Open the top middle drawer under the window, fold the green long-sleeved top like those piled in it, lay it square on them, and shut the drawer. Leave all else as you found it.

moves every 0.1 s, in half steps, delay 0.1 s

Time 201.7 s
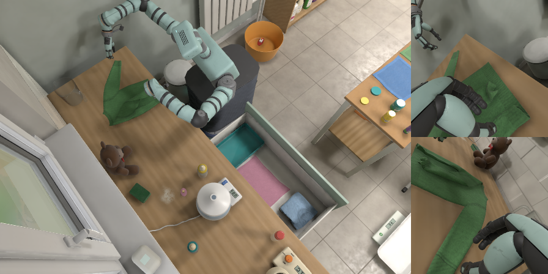C569 R356886531500600500485500401031t513517605i518561605m504561605e402863609 L421886460507599491567489427023t513478604i517443605m503443606e493849406

R500548490500492500500 L529470439510478509500
R502548492500492500500 L530478435510478509500
R501548494500492500500 L532486434508480508500e568506475
R503532497 L525490455505488505500
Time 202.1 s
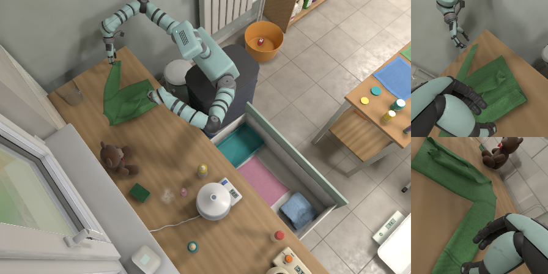C569 R356898529500600500491500400031t513517605i518561605m504561605e401866609 L427881447501600499579499438023t513478604i517443605m503443606e509850399

R504510499
L502498499
hold
L502498500500498500500
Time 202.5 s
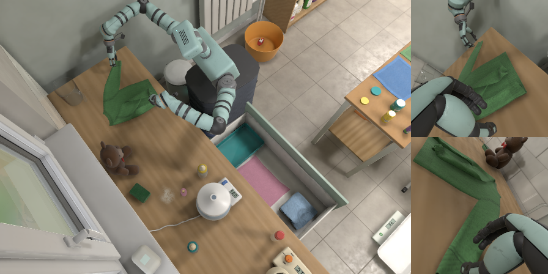C569 R356900529501600500492500400031t513517605i518561605m504561605e401866609 L428881445500600500580500440023t513478604i517443605m503443606e511850399

hold
L504496499500500500500
R506492499
hold
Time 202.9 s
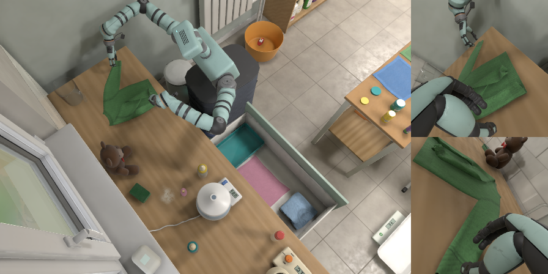C569 R356899529500600500492500400031t513517605i518561605m504561605e401866609 L428881444500600500580500440023t513478604i517443605m503443606e511850399

L502498500
hold
hold
R503504503t500502500i500499500m500499500 L524496475500492500500
R502514507t500506499i500496499m500498499 L546496447500484500500
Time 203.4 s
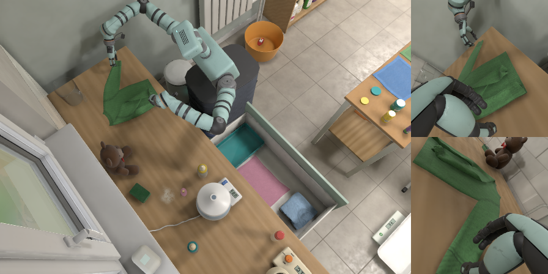C569 R356900529501600500492500400031t513518605i518561605m504561605e401866609 L430881442500600500582500442023t513478604i517443605m503443606e514850398

R504516507501500502500t500501500i500498500m500499500 L554494437500482500500
R503516505 L554494439500482500500
R501516504 L551496440500482500500
R501516504 L552496438500480500500
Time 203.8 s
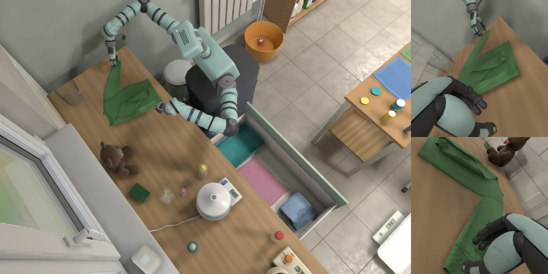C569 R356904530500600500492500400028t513519605i518559605m504560605e402866610 L441880429500600500589500454023t513478604i517443605m503443606e530852396

R501510504 L552496438500480500500
R503506503 L551496440500482498500
R504504501 L551496440499482498500
R502504499 L551496440498482500500
